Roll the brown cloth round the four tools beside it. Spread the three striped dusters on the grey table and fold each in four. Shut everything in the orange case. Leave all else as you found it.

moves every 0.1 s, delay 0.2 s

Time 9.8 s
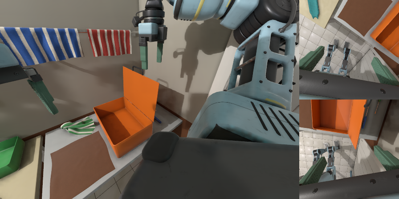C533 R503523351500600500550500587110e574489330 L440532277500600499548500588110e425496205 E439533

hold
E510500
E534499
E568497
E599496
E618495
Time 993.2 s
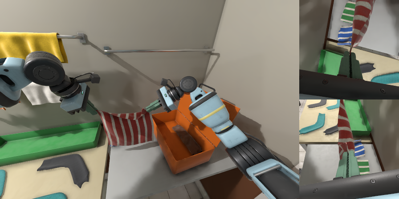C529 R497566350418557500477466591002e580575296 L443560335515591538524534409002e379520262 E496529

E547597
E543590
E530562
hold
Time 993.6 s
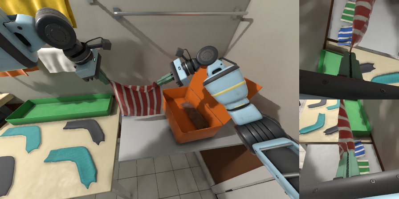C547 R517559353419557513491466593002e590568287 L460553347521591535509534406002e386513285 E505548

hold
hold
hold
hold
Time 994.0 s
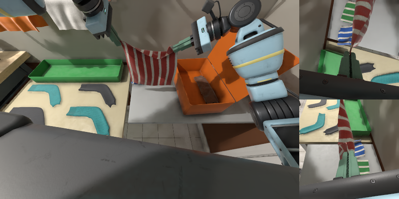C557 R526556354420557519498466594002e594565282 L470550353524591533502534406002e391510296 E509557

hold
R500503501 L500503501
R500506503 L500506503
R500512505 L500512505
R500516506499500500500 L500516506
R501519507 L501519507e500505502
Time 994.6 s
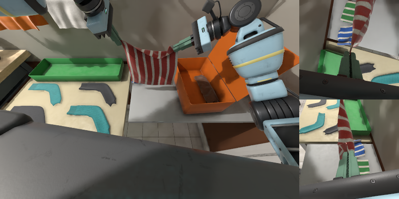C557 R526557355420557520498465594002e593565282 L470552354524591533502534406002e391511297 E509557

R501519508 L501520507501500499500e501504502
R501520508 L501520507e501507503
R501521507 L500521506
R501520505 L501521505
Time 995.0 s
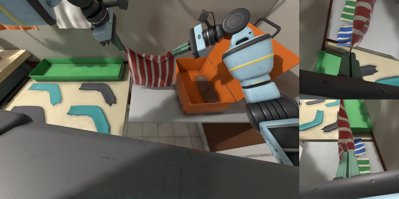C557 R526565358420557519498466594002e592568282 L470560356524591534502534406002e391513298 E509557

R501521503 L501521503
R501520501500500499500 L501520500
R501519498501500498500 L501519496
R501517494501501497500 L501518492501500500500
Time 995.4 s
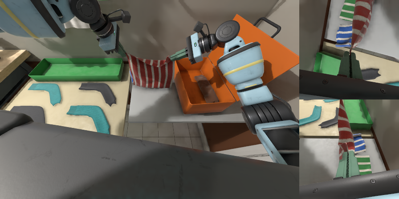C557 R527574360420557519498466594002e591571281 L470569358525591534502534406002e392518299 E509557

R501515491502502496500 L501517489
R502514489502502495500e512508490 L501517487501500501500
R502514488502502494500 L501516486e497501498
R501514488501502495500 L501516486501500501500
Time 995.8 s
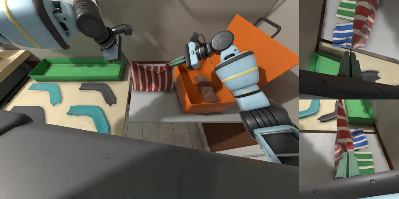C557 R527581357423560522498464593002e594575277 L471577354524591535502535407002e390521299 E509557

R501514488501502495500 L500516486502499501500
R501515488501502495500 L500517486
R501513488502502495500 L501516486501500500500
R501514488502502494500 L501517486501500500500
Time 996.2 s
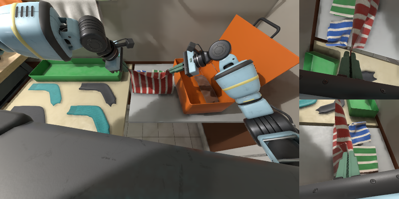C557 R528588352429566526498462593002e598579273 L471584348523590537502538407002e389522299 E509557

R501514488502502494500 L501517486501500501500
R501514488502503495500 L501516486501500501500
R502514488502503495500 L501516486
R501513489501502495500 L501515487501500500500
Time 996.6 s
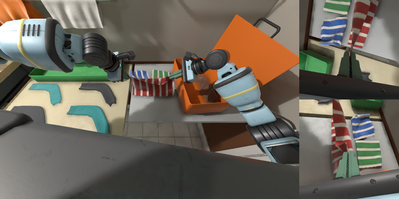C557 R528594347436570530498459591002e601582268 L472592342522590538502539408002e388526299 E509557

R501511490501501495500 L500514488
R501509492501501496500 L500511491501500501500
R500506495501501498500 L500507495
L501503497e501498501
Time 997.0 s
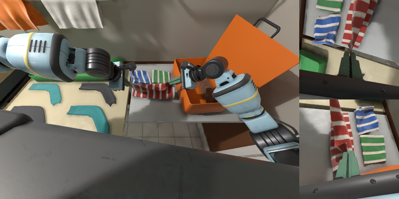C557 R528599342441574533498458590002e603584265 L472598337522589539502540408002e388529299 E509557

hold
R501500500
hold
hold
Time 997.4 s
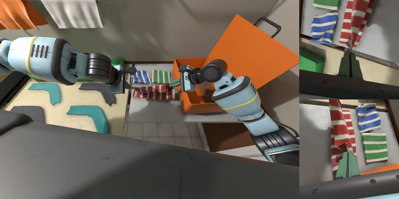C557 R528600341442574534498457590002e604584264 L472599335521589540502540409002e388528299 E509557

hold
R500502498501501498500 L500502498
R500503495502502496500 L500504494
R500506490503504492500 L500507489501499500500
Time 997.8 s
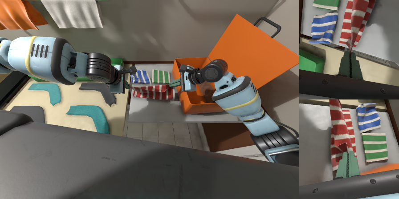C557 R528600341443575535498456590002e604585264 L472599335521589540502540409002e388528299 E509557

R501509486504506490500 L500510485
R501510484505506489500 L500512483500499501500
R501509483506506488500 L501512482
R501509483507506489500 L501512482500500501500
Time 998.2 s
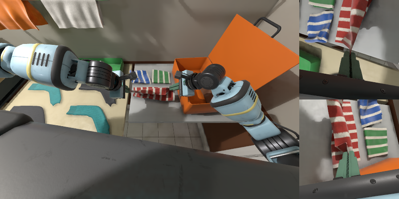C557 R529604335456579543498451587002e605586262 L472603329520589541503541409002e388531299 E509557

R501510483509506491500 L501512481
R501510483512505494500 L501512481
R501509483513503496500 L501511482e503506502
R501509483514503497500 L501511482e505504503
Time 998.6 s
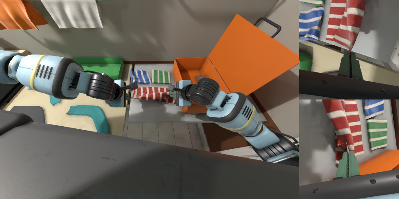C557 R529608327471577557499440580002e606590257 L472608321519589541502541409002e389535300 E509557

R501508484514502497500 L501510482e504508502
R501509483513500499500 L501511482e504511502
R501509483513498501500 L501510482
R501510483513495503500 L500511482500500501500
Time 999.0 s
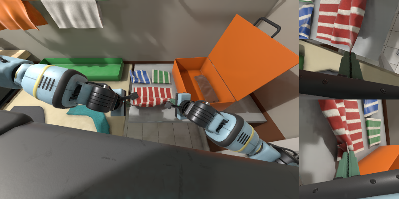C557 R529612320474565572498426567002e609595246 L473613313519589541502541409002e391538301 E509557

R501509483512493504500 L501511481
R501509483511493505500 L501511481500499501500
R501508484510493505500 L500510483
R501506488508495503500 L500507488
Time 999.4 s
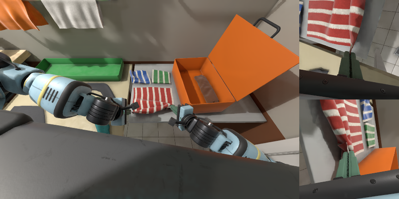C557 R529615312464550579498415553002e615596231 L473617305518589541502541409002e393543303 E509557

R501504492505496502500 L500505492500500501500
L500502496
R500501499
R500500500501500500500
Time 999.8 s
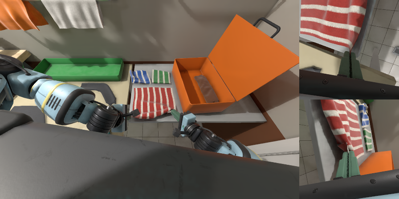C557 R530617308458542580499411546002e618595224 L473619301517590541502541409002e395546303 E509557

hold
hold
hold
R500500500500499501500 L501501500
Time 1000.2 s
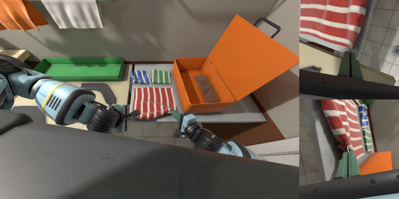C557 R530617308457541581499411545002e618596224 L473619301517590541502541409002e395546303 E509557

R500500500500497501500 L501502499
R502500499501495502500 L501502498
R502500497501493504500 L501502498
R502500497501491505500 L502503497
R502499497501490505500 L502503497
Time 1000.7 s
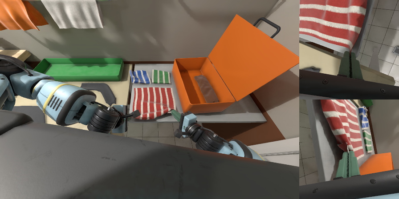C557 R530617308452540578499410544002e621593223 L474620301517590541502541409002e396547304 E509557

R503499496501490504500 L502503498
R503500496501491504500 L501503498
R502500496501490505500 L501504497e504501502
R502499497502490505500 L502504497
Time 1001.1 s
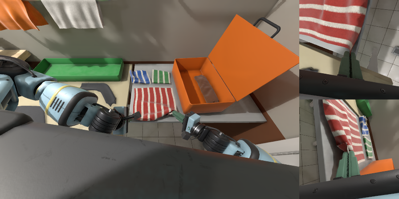C557 R531617306439535571499410543002e627586223 L474621300517590541502541409002e397549304 E509557

R503499497502491504500 L503503497
R502500497501492504500 L502502497499500500500
R502500497500494503500 L501501498
R501500498500496502500
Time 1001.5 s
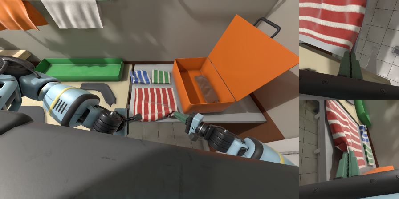C557 R532617305428529563499409541002e630581224 L475623298517590541502541409002e399550305 E509557

L500501500
R500500500500499500500
hold
hold
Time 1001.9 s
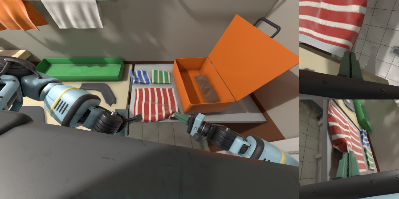C557 R533617304424527559500409541002e631579225 L475623298517590540502541409002e399550305 E509557

hold
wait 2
R500500500501500500510 L500500500500500500506
R500501500501500500506
L500501500500500500506
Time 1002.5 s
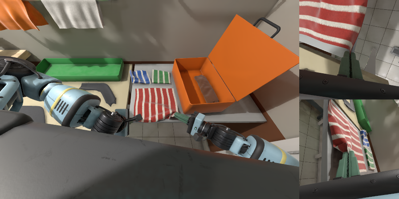C557 R533617304424527559499409541003e631579225 L475623298517590540502541409003e399550305 E509557

R501501500500500500505 L500501500499500500500
R501501499500500500509 L500500500499500500505
R502502498 L500500499499500500500
R503501497500501500500 L500499498498500500503
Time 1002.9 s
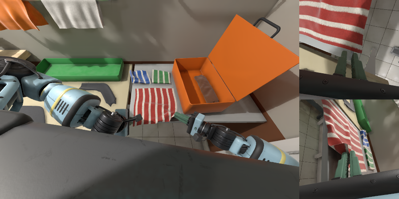C557 R533617304424527559499409540014e631580224 L475624298517590540502540408017e399550305 E509557

R506500496500502499500 L499498497497500500500
R508499493500502498504 L499496497496500500500
R509497493499504498500 L499495496495500500500
R509497492497505498500 L499493497494500500505
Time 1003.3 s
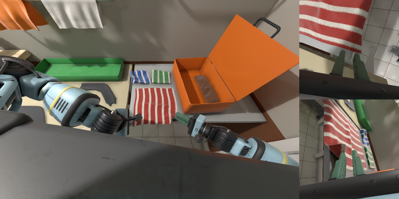C557 R535617302425528560499409541019e632579221 L475623297517592536502537407020e398548304 E509557

R507495494494507497500 L499491499494500501500
R505493496492508496504 L499490501494500501500
R503493497491508495500 L499490502495500502500
R502492497490509494500 L500488504495500502503
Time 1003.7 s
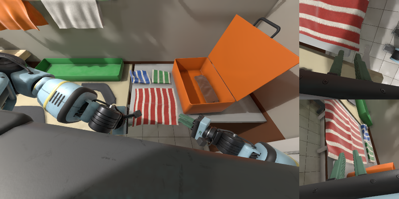C557 R538616300432534564499411546023e634576218 L475620296516594529502529404025e396544304 E509557

R500492498489509494500 L501489505495502502500
R497493500488507494504 L502490507496504501500e499486500
R495494502488506494500 L503490510497506501500e500484501
R494494503488506494500 L503491511497507501500
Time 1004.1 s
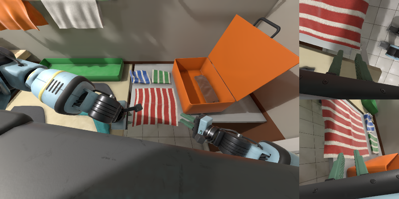C557 R539612299444550566498420560027e634574224 L475615298514597521499522402028e396539304 E509557

R494494503488506493500 L503492511497507501500
R493493503487505493504 L503491512498507502504
R493494503487505493500 L503492511498508502500
R494494503488506493500 L503492511497508502500
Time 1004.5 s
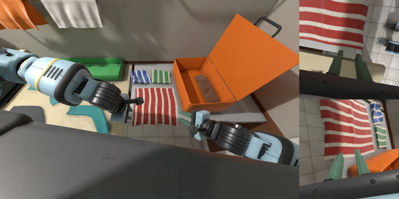C557 R536609300455567560496432573031e630576236 L476610303515598516489518402029e396533304 E509557

R494493503488506493500 L503491512497508501500
R493493502488506494503 L503491511498508501500
R494493502488505494500 L502492511498507502500
R495494502489505494500 L502493510498506502500
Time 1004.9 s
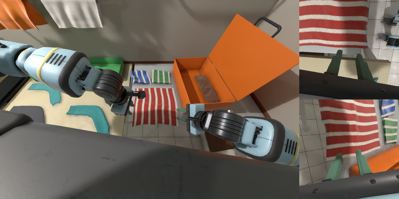C557 R534607301467581549496447585034e622578251 L477607308514598510477513404032e397530304 E509557

R496495502492503495500 L502494507498505501500
R497497500495502497500 L501496504499503500500
L501498502
R499499500
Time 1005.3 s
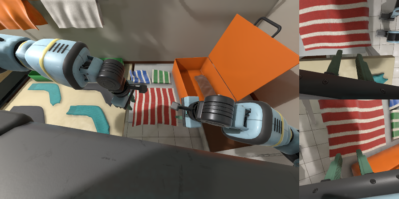C557 R532605302477589539498459591034e615577260 L478604311513599506469510406032e398528305 E509557

R500500501500500500500
hold
R500500500 L500501500500501500500
R499500500499502500500 L501501502500502501500
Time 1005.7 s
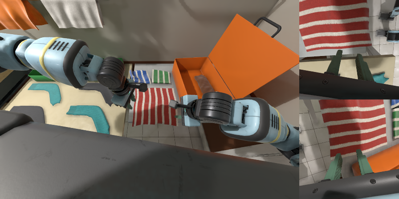C557 R532605302477590538498461592034e615577260 L478604312513599506468510406032e398528305 E509557

R497501501498505499500 L503501505500504501500
R495502502496509499500 L505502508500507501500
R493503502495512499500 L507504511500509501500e511499505
R492503502494514498500 L509504513500510501500e511498505
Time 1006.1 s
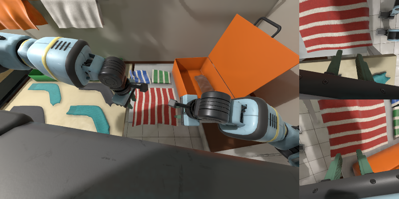C557 R531605302480591537503463593034e612578263 L479604313512599506464510407032e399528306 E509557

R492503502494515498500 L510503514500511501500
R492503502494516498500e482497516 L509503515500512501500
R492505501494516498500e484493519 L509506514500512502500
R491503503494515498500e485489519 L509504514500512502500
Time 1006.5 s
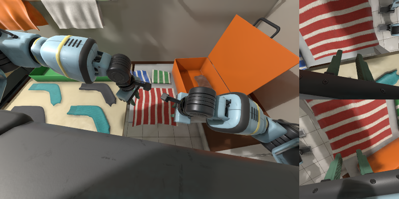C557 R528607303490594532522471593034e603579269 L483607319511599504449509414032e405529309 E509557

R491503502494515499500e485489517 L509503514500512501500
R491503502494515499500e485488516 L509503514500512501500
R491503502493515498500e485488515 L509504515500511502500
R491502502493515498500e485487514 L509504515500511502500
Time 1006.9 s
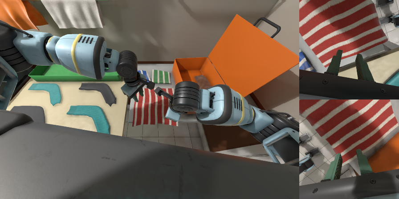C557 R524608304499597524543478588034e596574277 L487608325510600501434507425032e411530311 E509557

R491503501494515499500e486488513 L509505514500512501500
R491503501494515499500e487489511 L509505514500512501500
R492504501495515499500e488489510 L510505513500512502500
R491504502496516500500e490489509 L511505513501512501500
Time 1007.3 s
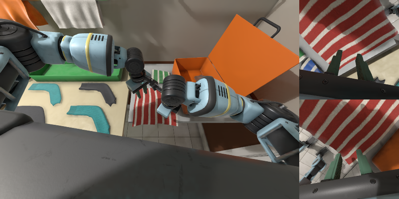C557 R520610305506599514561485578034e590569282 L491610331507600500422505438032e417532312 E509557

R491506501497516501500e492491507 L510508512501512501500
R491505501498516502500e494491505 L510508512501512501500
R491506502499516503500e496492504 L510509511501512501500
R491507501500516503500e495498502 L511509511501512501500
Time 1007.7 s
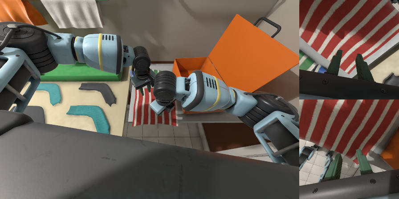C557 R517612305508599506578490561034e586564286 L495613337505600499412504453032e424534314 E509557

R492507501499517503500 L511509511501512502500
R492506501499517503500 L511509511500512502500
R491507501499516502500 L511510511500512501500
R491506501499516502500 L511509511501512501500
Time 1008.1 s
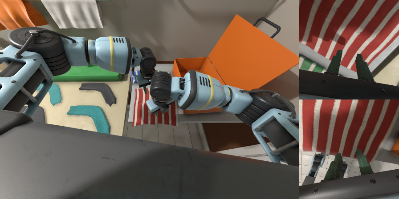C557 R513615306505600503592494540034e584566286 L500617342502600499405502470032e432538315 E509557

R491506501499516503500 L510509510501512501500
R492506502500515503500 L510508510501511501500
R492506501500514502500 L509508510501510501500
R494505501500511501500 L507506508501508501500
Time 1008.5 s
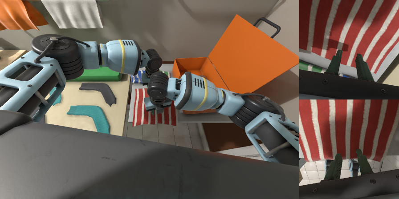C557 R509618307502600501599498517034e581570285 L504621347501600499401501488032e440542315 E509557

R496503501500507501500 L505504505501505500500
L502502502500502500500
R500500500500501500500 L501501500500501500500
R500500500
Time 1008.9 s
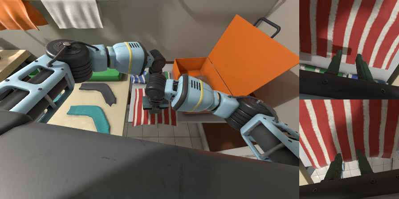C557 R507620307500600500600500502034e579572285 L507623350500600500400500498032e444544314 E509557

hold
hold
L500501501
L500502502
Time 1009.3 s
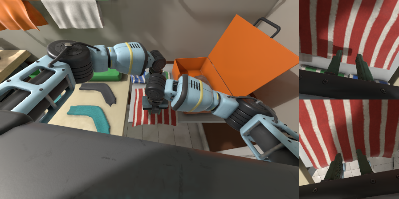C557 R507620307500600500600500502034e579572285 L507624350500600500400500499032e444544314 E509557

L500505503
L500507504500499500500
L500508505
L500506505
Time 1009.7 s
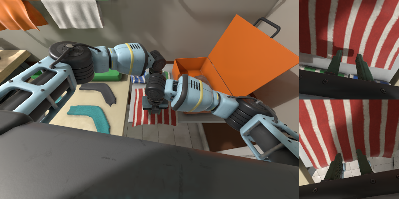C557 R507620307500600500600500502034e579572285 L507626351500600500400500498032e445546314 E509557

L500505503
L500504502
hold
hold
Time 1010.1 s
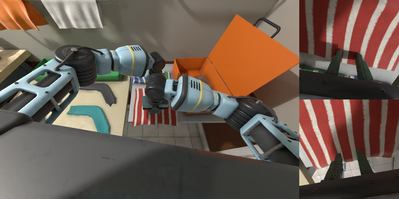C557 R507620307500600500600500502034e579572285 L507628352500600500400500498032e446547314 E509557

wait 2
L500501500
hold
L500502500
L500502502
L500502504
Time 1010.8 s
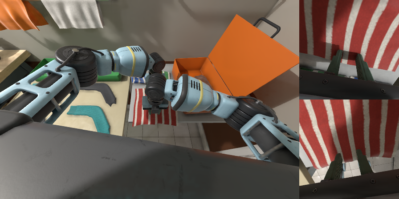C557 R507620307500600500600500502034e579572285 L507628352500600500400500498032e446548314 E509557

L499501506
L499502507
L500502508
L500502507
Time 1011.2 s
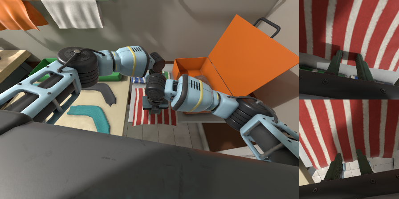C557 R507620307500600500600500502034e579572285 L507629354500600500400500498032e448549313 E509557

L500502507
L500502507
L500502505
hold
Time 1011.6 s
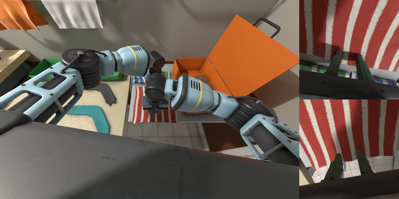C557 R507620307500600500600500502034e579572285 L507629358500600500400500498032e450550313 E509557

hold
hold
R500501499 L499501500
R501503498 L499499500
R501506497 L499497500
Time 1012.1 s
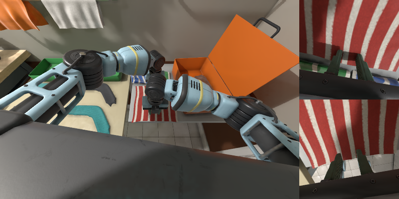C557 R507620307500600500600500502034e579572285 L507629358500600500400500498032e450550313 E509557

R501507496 L500495500500500499500
R501507495 L500496500
R500507496500500501500 L500497500
R500508497
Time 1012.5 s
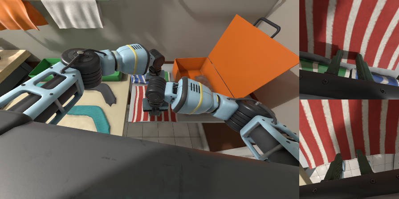C557 R507622305500600500600500502034e580573284 L507627358500600500400500498032e449549313 E509557

R500507498
R500506498
R501506498
R501506498 L500502500
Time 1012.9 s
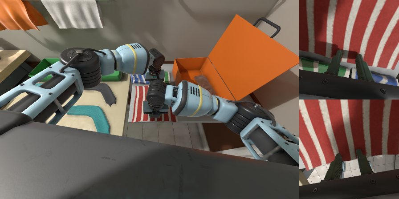C557 R507625304499600500600501502034e581575283 L507627358500600500400500498032e449549313 E509557

R500505499 L501503500
R500504500 L500503500
L500502500
R500501500
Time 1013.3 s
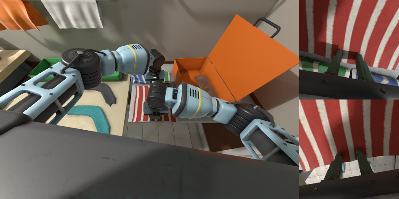C557 R507627304499600500600501502034e581576282 L507628358500600500400500498032e449549313 E509557

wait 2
R500501500 L500501500
R500502500 L500502500
R500503500 L500503500
R500503500 L500503500
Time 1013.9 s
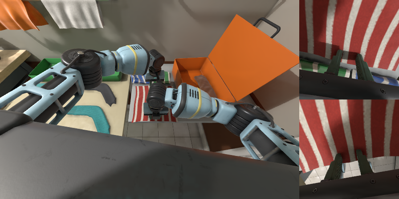C557 R507628304499600500600501502034e581576282 L507628358500600500400500498032e450550313 E509557

L500503500
L500504500
R500503500499500499494 L500504500500500500496
hold
